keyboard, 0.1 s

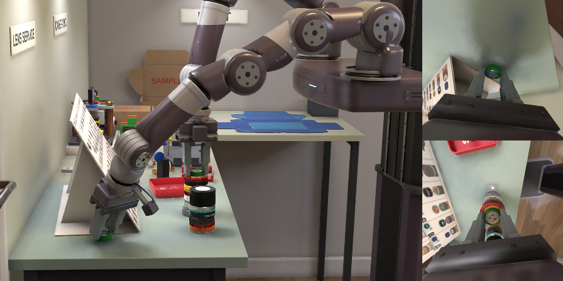R -29 427 1667, 1 100 0, 96 -1 27, 34. L -226 516 1468, -34 88 32, -69 0 -72, 35. Base. Camera 542, 0 21 98, 100 -2 0

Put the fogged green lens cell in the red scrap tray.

R> r5 w1 x34 L> d13 r11 s4 x3
